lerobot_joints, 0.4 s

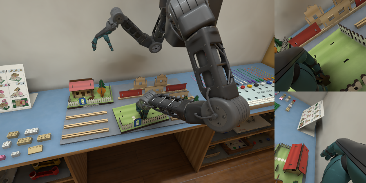R joints 12 19 -22 132 7 -101 30, 459 -160 356, 0 0 -100, 100 0 0, 96, tips 15 -12 123, 21 106 124, 4 106 125, -13 107 122. L joints -31 40 -36 118 27 -37 -30, 172 113 53, -1 2 -100, -40 92 2, 11, tips 14 -33 125, 21 -60 124, 4 -58 124, -10 -40 67. Torso joints 603. Base. Camera 149 807 705, 7 -82 -57, -100 -9 0
{"right_j1.pos": 11.5, "right_j2.pos": 19.4, "right_j3.pos": -22.0, "right_j4.pos": 131.7, "right_j5.pos": 6.9, "right_j6.pos": -100.7, "right_j7.pos": 29.6, "right_grip.pos": 100, "right_thumb_x.pos": 14.9, "right_thumb_y.pos": -12.0, "right_thumb_z.pos": 123.1, "right_index_x.pos": 21.1, "right_index_y.pos": 105.6, "right_index_z.pos": 124.2, "right_middle_x.pos": 3.9, "right_middle_y.pos": 106.3, "right_middle_z.pos": 125.3, "right_ring_x.pos": -12.5, "right_ring_y.pos": 106.7, "right_ring_z.pos": 121.6, "left_j1.pos": -30.9, "left_j2.pos": 40.2, "left_j3.pos": -35.7, "left_j4.pos": 117.9, "left_j5.pos": 27.3, "left_j6.pos": -36.6, "left_j7.pos": -30.2, "left_grip.pos": 12, "left_thumb_x.pos": 14.4, "left_thumb_y.pos": -33.0, "left_thumb_z.pos": 124.9, "left_index_x.pos": 20.9, "left_index_y.pos": -60.0, "left_index_z.pos": 124.4, "left_middle_x.pos": 3.6, "left_middle_y.pos": -58.4, "left_middle_z.pos": 123.9, "left_ring_x.pos": -10.0, "left_ring_y.pos": -40.3, "left_ring_z.pos": 66.6, "t1.pos": 603.2, "forward.pos": 0.0, "left.pos": 0.0, "turn_left.pos": 0.0}

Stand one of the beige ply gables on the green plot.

{"right_j1.pos": 11.6, "right_j2.pos": 19.4, "right_j3.pos": -22.0, "right_j4.pos": 131.6, "right_j5.pos": 6.9, "right_j6.pos": -100.6, "right_j7.pos": 29.5, "right_grip.pos": 100, "right_thumb_x.pos": 14.9, "right_thumb_y.pos": -12.0, "right_thumb_z.pos": 123.1, "right_index_x.pos": 21.1, "right_index_y.pos": 105.6, "right_index_z.pos": 124.3, "right_middle_x.pos": 3.9, "right_middle_y.pos": 106.3, "right_middle_z.pos": 125.3, "right_ring_x.pos": -12.6, "right_ring_y.pos": 106.7, "right_ring_z.pos": 121.6, "left_j1.pos": -31.6, "left_j2.pos": 41.9, "left_j3.pos": -33.3, "left_j4.pos": 127.0, "left_j5.pos": 26.3, "left_j6.pos": -43.9, "left_j7.pos": -26.3, "left_grip.pos": 21, "left_thumb_x.pos": 14.4, "left_thumb_y.pos": -28.7, "left_thumb_z.pos": 124.9, "left_index_x.pos": 22.9, "left_index_y.pos": -64.0, "left_index_z.pos": 125.4, "left_middle_x.pos": 5.5, "left_middle_y.pos": -63.9, "left_middle_z.pos": 124.6, "left_ring_x.pos": -9.8, "left_ring_y.pos": -40.0, "left_ring_z.pos": 66.2, "t1.pos": 603.3, "forward.pos": -0.2, "left.pos": -0.1, "turn_left.pos": 0.0}
